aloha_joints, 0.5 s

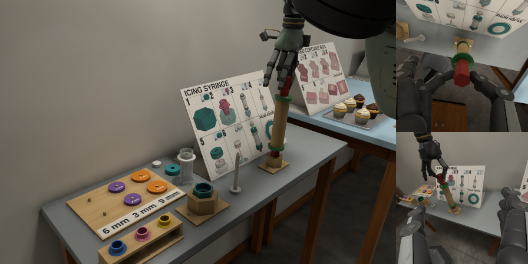R joints -25 45 50 122 -69 22 147, 450 -359 370, 65 70 -30, 71 -70 -10, 126, tips 0 -75 145, 23 74 147, 0 74 147, -23 74 147. L joints 118 -11 -127 73 -57 38 -66, 563 -73 307, 0 1 -100, 48 -88 -1, 21, tips 0 20 144, 23 -79 145, 0 -18 146, -23 -78 145. Torso joints 851. Base. Camera -199 514 545, 85 -34 -41, -37 -93 2
[2.055, -0.184, -2.208, 1.275, -1.002, 0.656, -1.145, 0.17, 0.000, 0.020, 0.144, 0.023, -0.079, 0.145, 0.000, -0.018, 0.146, -0.023, -0.078, 0.145, -0.435, 0.780, 0.865, 2.121, -1.202, 0.386, 2.574, 1.00, 0.000, -0.075, 0.145, 0.023, 0.074, 0.147, 0.000, 0.074, 0.147, -0.023, 0.074, 0.147, 0.851, 0.000, 0.000, 0.000]

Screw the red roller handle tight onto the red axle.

[2.070, -0.191, -2.231, 1.281, -0.969, 0.670, -2.212, 0.05, 0.000, 0.006, 0.139, 0.023, -0.079, 0.145, 0.000, 0.004, 0.137, -0.023, -0.078, 0.145, -0.434, 0.781, 0.867, 2.122, -1.203, 0.387, 2.576, 1.00, 0.000, -0.075, 0.145, 0.023, 0.074, 0.147, 0.000, 0.074, 0.147, -0.023, 0.074, 0.147, 0.850, 0.000, 0.000, 0.000]
